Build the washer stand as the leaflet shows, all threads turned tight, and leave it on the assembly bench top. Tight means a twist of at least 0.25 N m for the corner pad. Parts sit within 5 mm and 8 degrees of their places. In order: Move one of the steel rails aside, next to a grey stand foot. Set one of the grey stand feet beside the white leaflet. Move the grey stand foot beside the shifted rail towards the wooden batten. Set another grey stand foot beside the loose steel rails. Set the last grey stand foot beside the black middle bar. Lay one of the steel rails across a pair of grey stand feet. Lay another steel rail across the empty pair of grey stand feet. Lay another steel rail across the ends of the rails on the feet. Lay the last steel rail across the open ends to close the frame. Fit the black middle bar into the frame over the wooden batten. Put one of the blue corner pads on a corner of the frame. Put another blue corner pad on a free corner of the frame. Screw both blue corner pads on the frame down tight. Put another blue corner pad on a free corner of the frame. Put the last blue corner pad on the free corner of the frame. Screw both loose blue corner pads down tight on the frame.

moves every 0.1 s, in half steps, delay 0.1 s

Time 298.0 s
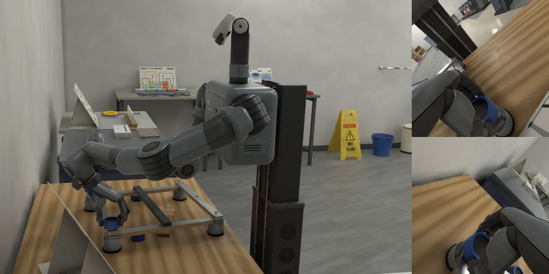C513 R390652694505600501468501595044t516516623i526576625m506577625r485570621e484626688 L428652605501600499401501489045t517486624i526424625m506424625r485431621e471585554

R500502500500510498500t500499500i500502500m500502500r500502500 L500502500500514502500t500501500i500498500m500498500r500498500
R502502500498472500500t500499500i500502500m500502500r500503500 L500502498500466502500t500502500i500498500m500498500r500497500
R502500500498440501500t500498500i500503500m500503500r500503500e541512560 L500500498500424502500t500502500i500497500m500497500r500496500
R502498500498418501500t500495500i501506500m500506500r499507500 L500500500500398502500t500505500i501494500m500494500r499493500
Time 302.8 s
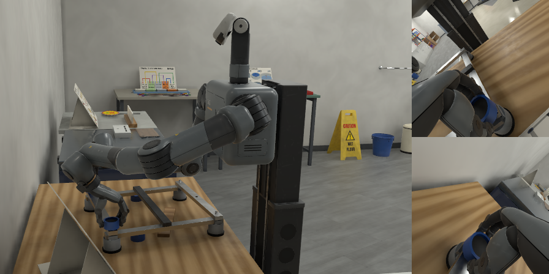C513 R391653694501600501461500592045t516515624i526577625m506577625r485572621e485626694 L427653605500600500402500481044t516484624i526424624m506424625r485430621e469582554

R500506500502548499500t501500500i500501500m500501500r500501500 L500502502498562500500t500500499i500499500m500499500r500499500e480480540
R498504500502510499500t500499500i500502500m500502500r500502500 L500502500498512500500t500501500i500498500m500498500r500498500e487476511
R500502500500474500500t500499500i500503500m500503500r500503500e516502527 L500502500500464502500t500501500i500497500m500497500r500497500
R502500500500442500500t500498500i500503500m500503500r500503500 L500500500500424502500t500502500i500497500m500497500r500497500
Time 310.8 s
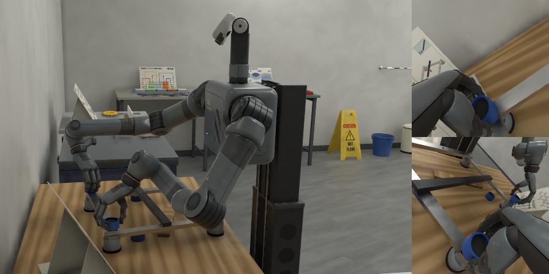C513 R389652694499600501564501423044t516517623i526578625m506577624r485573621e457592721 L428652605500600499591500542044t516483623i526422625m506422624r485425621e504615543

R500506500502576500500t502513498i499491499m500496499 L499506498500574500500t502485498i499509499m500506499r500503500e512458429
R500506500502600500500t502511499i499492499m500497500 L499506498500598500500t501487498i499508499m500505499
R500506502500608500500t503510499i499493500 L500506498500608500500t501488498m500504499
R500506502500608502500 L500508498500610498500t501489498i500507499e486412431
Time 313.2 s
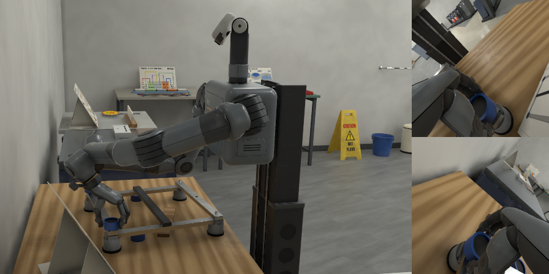C513 R390654694501600501467500594049t516513624i527579624m506579625r485574621e482624695 L427654605499600500401499488049t516486623i527420624m506420625r485426621e467577556

R502496500500408500500t501496500r499510500 L502498499500390498500i500495500r499491500
R500498498500404500500 L500498500502388499500i500498500r499492500
R500498498500398500500 L500498500502390500500e558496407
R500498500498392500500 L500498498502392500500
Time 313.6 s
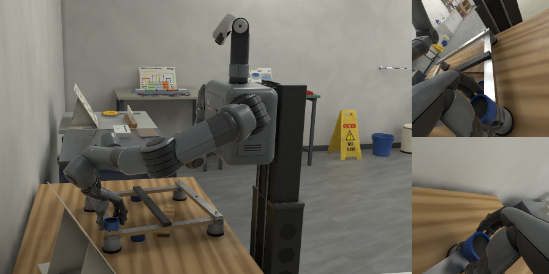C513 R390653694502600502415500553058t517509624i527584624m506584625r484584621e492623712 L427653605499600500440499420057t516490623i527415624m506416625r484417621e475579540

R500498502498392501500e524444595 L502498499502398500500
R500496502498394501500 L504498501502406500500
R500498500498398500500 L502498500500414500500
R498498501498402500500 L502500500502418500500
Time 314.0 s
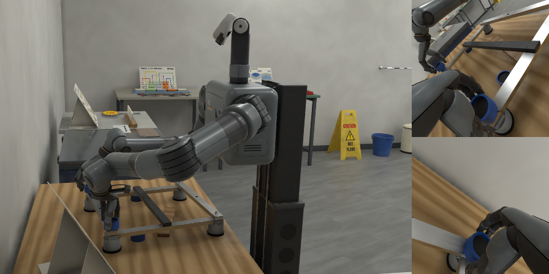C513 R390653694501600503403501477058t517509624i527584624m506584625r484584621e497611731 L427653604499600499509499400057t516490623i527416624m506416625r484416621e486576524

R498496501498406500500e457436539 L501500502502420500500
R498496501498408500500 L503498503502422500500e553556484
R498496500498408500500 L503498503501418502500
R498496500498406500500 L501498502500412502500
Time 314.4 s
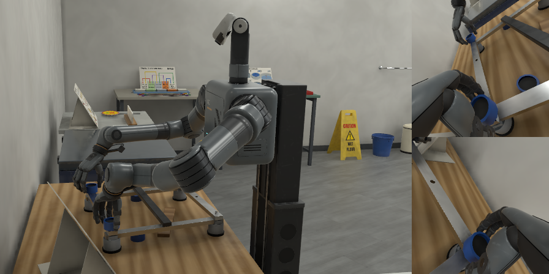C513 R390653695500600503440502420058t517509624i527584624m506584625r484584621e489598740 L427653604500600499563499422057t516490623i527416624m506416625r484416621e495580518

R498496500498400500500 L500498502500404502500
R498498500499394498500 L498498501500396502500
R498498500499392498500 L498498501500392502500e508582568
R499496498499394498500t500504500i500497500m500497500r500497500 L500498500498394501500t501496500i500503500m500503500r500503500
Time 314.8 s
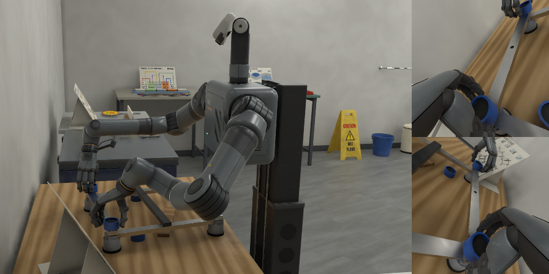C513 R390652694499600502511502401058t517509624i527584624m506584625r484584621e472594734 L428653604500600500599500484057t516490623i527416624m506416625r484416621e505600525

R499494498500412498500t500507500i499494500m500495500r500495500 L500498500498412501500t501493500i499505500m500505500r500505500
R499494498500434498500m500495500 L502498500498436501500i499505500m500505500
R500496498500464498500t500505500i500495500m500495500r500495500 L502498500498466500500t500495500i500505500m500505500r500505500
Rt500501500i500499500m500499500r501494500 Lt500498500i500501500m500501500r500505500
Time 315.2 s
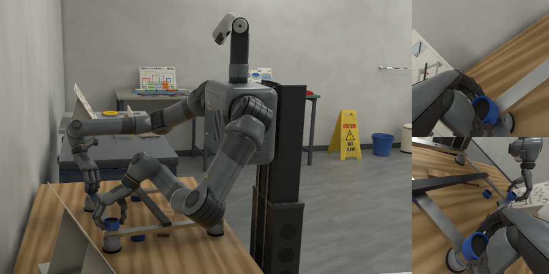C513 R389652694499600500563501423049t517514624i527580625m506579625r484580621e458591723 L428652604500600500592501540049t517486623i527421624m506420625r485421621e504612539

Rt501512498i500494499m500497499 Lt501489499i500505500m500502500
Rt502522496i499489499m500495499 Lt502479497i499511499m500504499
R500500500500504500500t502524495i499487498m500494498 L500500500500504500500t503476495i499513498m500506498
R500502500500522500500i499486498m500492498 L500502498500522500500i499514498m500508499e500486475
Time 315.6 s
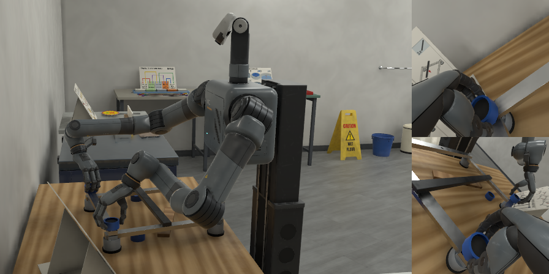C513 R390652694500600501564501423045t516517623i526579625m506578624r485575621e456591722 L428652605500600499591500541045t515483623i526422625m506422624r485425621e503613541

R500504498500546500500t502519497i499487499m500493499r500497500 L499506498500544500500t503480496i499512498m500507499r500503500
R500504498500576500500t502516497i499489499 L499506498500574500500t503483497i499511498m500506499
R500506500500600500500t502515498i499490499m500495499 L499506498500598498500t502485498i499509499m500505499e510434420
R500506502500608500500t502513498i499492499m500496499 L500506500500608498500t502487498i499508499m500504499
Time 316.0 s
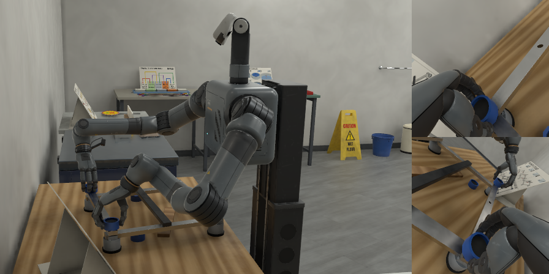C513 R390652694500600501528501404045t516517623i526578625m506577625r485572621e463593728 L428653604500600499600500502044t516484623i526422624m506423624r485427621e504608533

R500506502500608500500t502511499i500493499m500497499 L500506500502610499500t501488499i499507500m500503500
R500506502500602502500t502509499i500494499m500497500 L500508500502602499500t501489499e468406455
R500506502500598502500 L500508500502594499500
R500506502500594502500t501509499e566518516 L498506500502586500500t502490499i499507499
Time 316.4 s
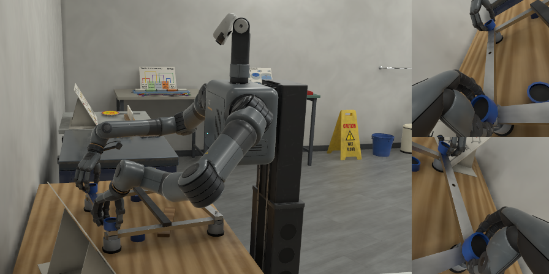C513 R389652695500600502453502412046t516516624i526578625m506578624r485572621e481595739 L427653604500600499573499432045t516484623i526422625m506422624r485428621e501590520

R500506500500590502500 L498508500500580500500i500506499
R500506500500590500500 L499508498499578498500t501491499e447450522
R500506500500592500500e539568458 L499506498499578498500i500505499m500503499
R500506500500598500500 L500506500500584498500
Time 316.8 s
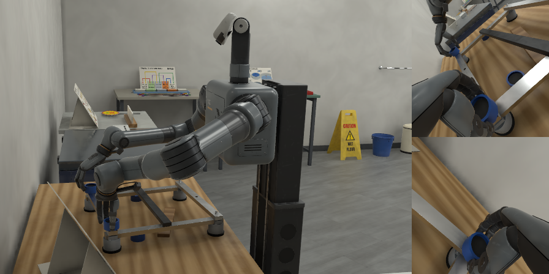C513 R390652695501600501408501460046t516516623i526578624m506578625r485572621e493600740 L427653604499600498523499403045t517484623i526422625m506422625r485428621e489573521

R500506500502606500500 L500506500500590498500t500490499i500506500
R500506500502610500500 L500506500500598498500t500489499i499507500
R500506500502610500500 L500506502500608498500t500488499m500504500
R500508500502606500500t502510499 L501506502500612498500i499508499e441506590
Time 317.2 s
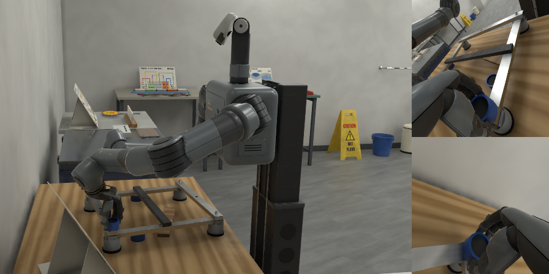C513 R390652694500600501406500535046t516516623i526578624m506578625r485572621e496616725 L427653604499600499457499410045t517483623i526422625m506422624r485428621e480576531

R500508500502602499500 L501506502500612500500t501489499
R500506500502596499500e445516416 L502506500498614500500
R498506500502590499500t501509500i500495500 L502506500498612500500t501492499i500504500m500502500
R498508500500574498500t500503500i500498500m500499500 L500506502498594500500t500497500i500501500m500501500
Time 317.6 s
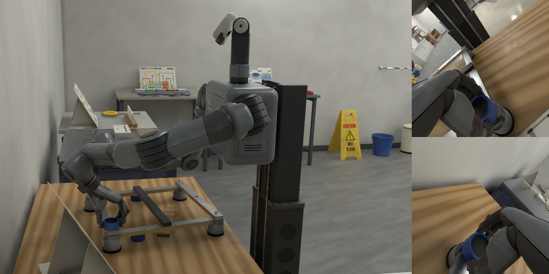C513 R390653694500600501460499592046t516515624i526577624m506577625r485572621e484623702 L427653605499600501402499479044t516484624i526423625m506423624r485428621e468576553

R500506498500552498500t501500500i500501500m500501500 L500506500498566500500t500500499i500499500m500499500e485492544
R500506498502508499500t501499500i500502500m500502500r500502500 L500506500498510500500t500501500i500499500m500498500r500498500
R500504500502464500500t501498500i500502500m500502500r500503500 L500504500500454502500t500502500i500498500m500498500r500497500
R502502500500430500500t500498500i500503500m500503500r500504500e543500566 L500500498500412502500t500503500i500497500m500497500r500496500e522506437
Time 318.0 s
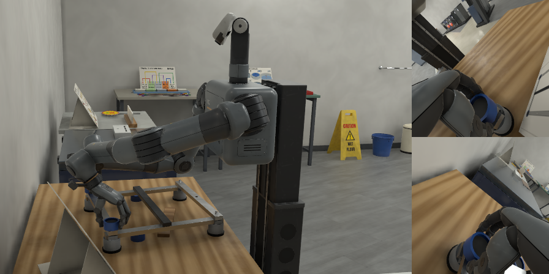C513 R390654694501600501473499596049t516514624i526579624m506579625r485573621e480623697 L427654605499600500400499496047t516485623i526421625m506421625r485427621e466575558

R502498500500412500500t500495500i500505500m500505500r499506500 L502496499502392500500t500506500i500495500m500495500r499494500
R502496500500400500500r499510500 L502496499502384500500m500496500r499491500e544502406
R500496500500394500500t500497500i500502500 L502498499502382500500
R500498500500388500500e544454597 L500498498502384500500
